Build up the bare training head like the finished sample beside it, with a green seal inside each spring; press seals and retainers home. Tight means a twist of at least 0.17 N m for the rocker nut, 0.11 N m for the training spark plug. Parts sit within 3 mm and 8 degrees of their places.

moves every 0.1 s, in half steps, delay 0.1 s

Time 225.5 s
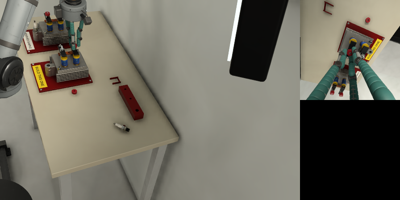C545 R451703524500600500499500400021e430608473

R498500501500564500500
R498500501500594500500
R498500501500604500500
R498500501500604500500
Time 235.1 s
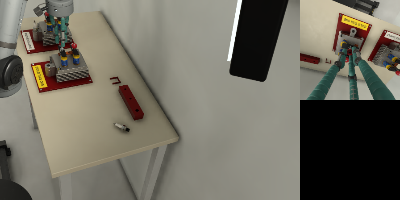C545 R439697519500600500400500509021e423602467

R497506499
R497510499
R500512500
R500512500
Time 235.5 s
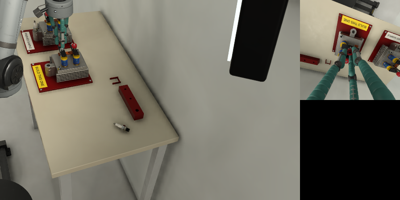C545 R439699519500600499400500509021e423602467

R500510500
R500510500
R500512500
R500512500
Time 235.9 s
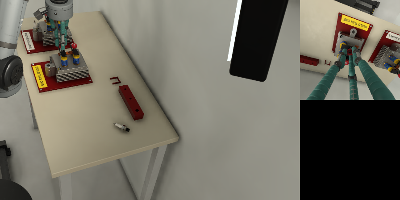C545 R439701519500600500400500509021e424603468

R500512500
R499510498
R500500500
hold
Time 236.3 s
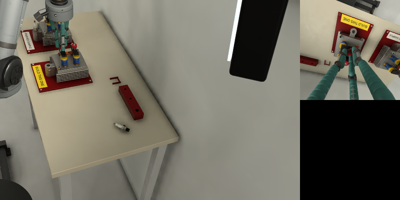C545 R439702519500600500400500509021e424603468

hold
hold
hold
hold
R499500498500542500500
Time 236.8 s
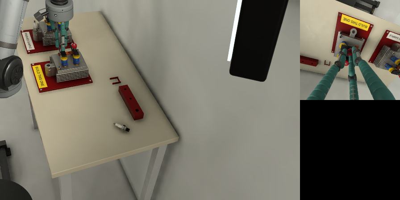C545 R439702519500600500400500509021e424603468

R499500498500584500500
R499500498500600500500
R499500498500600500500
R500500500500600500500
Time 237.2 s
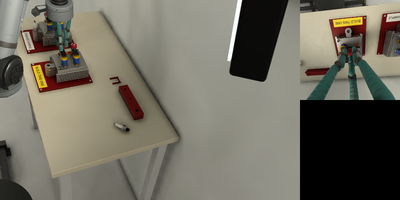C545 R439702519500600500421500562021e424603468

R500500500500600500500
R500500500500600500500
R500500500500600500500
R500500500500600500500
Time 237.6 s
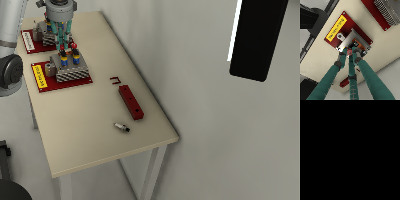C545 R439702519500600499483501599021e423602468

R500500500500600500500
R500500500500600500500
R500500500500600500500
R500500500500600500500
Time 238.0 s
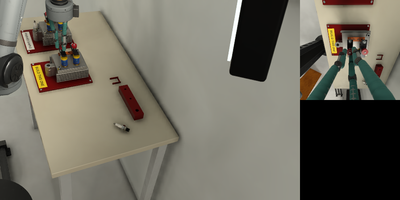C545 R439702519500600500554500584021e423602469

R500500500500602500500
R500500500500600500500e502502499
R500500500500600500500
R500500500500600500500
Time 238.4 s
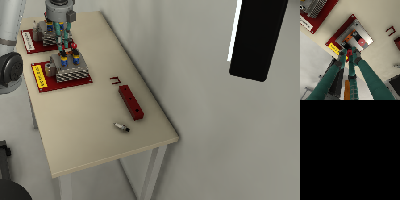C545 R439702519500600500597500525021e423601469

R501500502500594500500
R501500502500560500500
hold
hold
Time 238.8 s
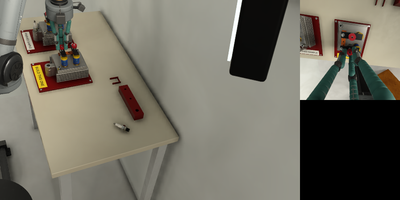C545 R439702519500600500596500471021e423601469

hold
R502500499500500500510
R502500499500500500508
hold
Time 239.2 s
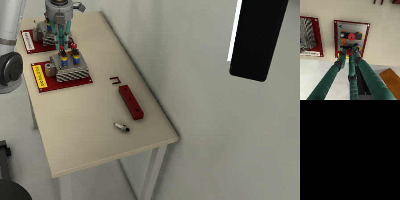C545 R439702519500600500596500471025e423601469

hold
R500500500500476500500
R498500501500434500500
R498500501500404500500
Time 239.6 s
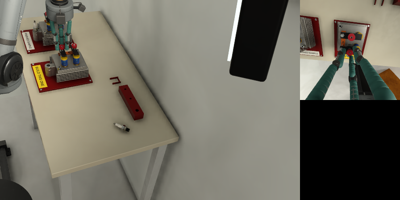C545 R439702519500600500599500484029e423601469

R500500500500396500500
R500500500500392500500
R500500500500392500500
R500500500500394500500
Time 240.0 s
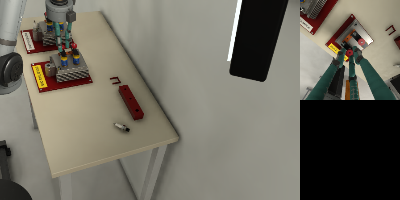C545 R439702519500600499582500558029e423602469

R500500500500394500500
R500500500500394500500
R500500500500392500500
R500500500500392500500
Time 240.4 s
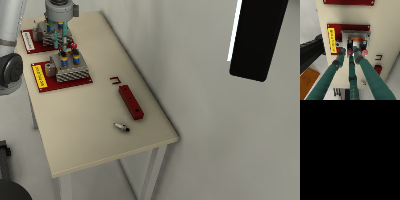C545 R439702519500600499517500599029e423602469

R500500500500392500500
R500500500500394500500
R500500500500394500500
R500500500500392500500
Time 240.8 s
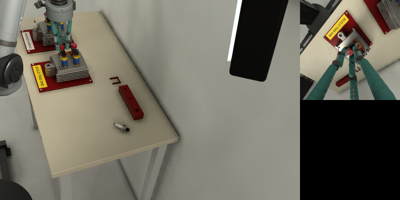C545 R439702519501600500441500581029e423602468

R500500500498392501500
R500500500498392501500e506510498
R500502500500392500500
R501500497501394502500
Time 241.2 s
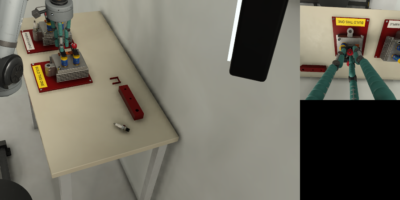C545 R439702519500600499401500514029e424603468

R500500500500394500500
R499500503500394500500
R498500501500392500500
R500500500500392500500
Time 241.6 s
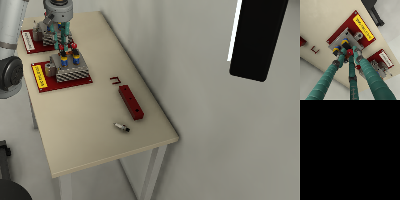C545 R439702519500600500420500440029e424603467

R502500499500392500500
R500500500500394500500
R500500500500394500500
R500500500500416500500
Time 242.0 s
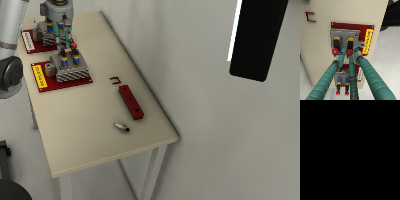C545 R439702519500600500487500401029e424603467

R500500500499458498500
hold
R500500500500500500500
R500500500500500500488
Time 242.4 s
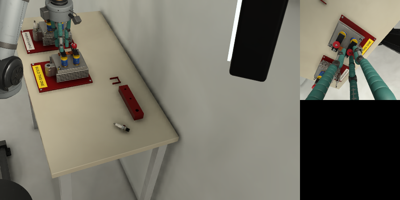C545 R439702519500600500516500401029e424603468

hold
hold
hold
hold
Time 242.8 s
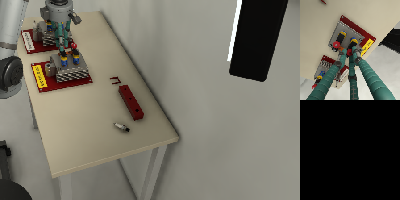C545 R439702519500600500516500401022e424603468

hold
R500500500500524500500
R500500500500566500500
R500500500500596500500
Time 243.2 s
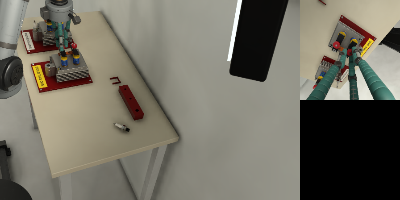C545 R439702519500600500502500400021e424603468

R500500500500606500500
R500500500500608500500
R500500500500608500500
R500500500500608500500
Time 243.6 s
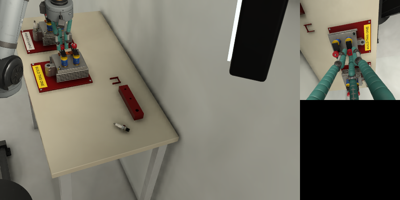C545 R439702519500600499431500427021e424603468

R500500500500608500500
R500500500500608500500e502506495
R500500500500608500500
R500500500500608500500
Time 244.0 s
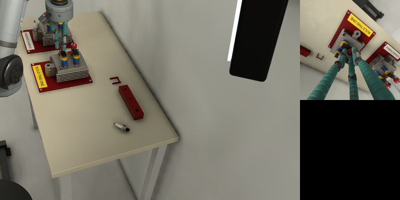C545 R439702519500600499401500489021e424603468

R500500500500608500500
R500500500502606499500
R500500500500606500500
R500500500500608500500
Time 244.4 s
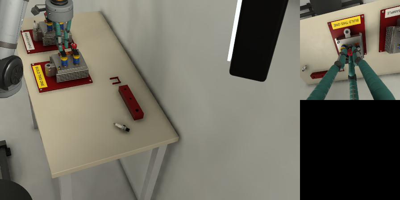C545 R439702519500600500429500570021e424603468

R500500500500608500500
R502500499500608500500
R502500499500608500500
R502500499500608500500
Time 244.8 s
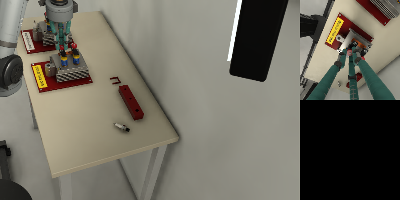C545 R439702519500600500501500600021e424602468

R502500499500608500500
R502500499500608500500
R502500499500606500500
R502500499500608500500
